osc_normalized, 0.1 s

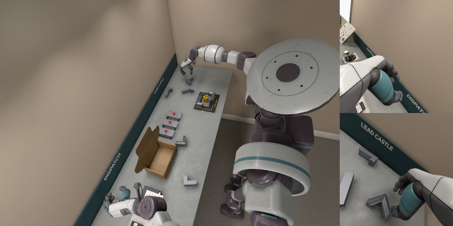R 655 -783 96, -9 -5 -99, 99 6 -10, 47, tips 21 24 153, 34 92 155, 9 92 154. L 609 431 364, 71 -44 -55, -53 -85 0, 36, tips 21 -30 153, 33 -86 154, 9 -86 154. Base. Camera 155 495 1204, 34 -54 -77, -92 -35 -17

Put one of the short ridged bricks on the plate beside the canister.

[-0.003, 0.025, -0.009, 0.000, 0.000, 0.000, 0.20, 0.000, 0.000, 0.000, 0.000, 0.000, 0.000, 0.000, 0.000, 0.000, 0.000, 0.000, 0.000, 0.000, 0.000, 0.000, 0.40, 0.000, 0.000, 0.000, 0.000, 0.000, 0.000, 0.000, 0.000, 0.000, 0.000, 0.000, 0.000]
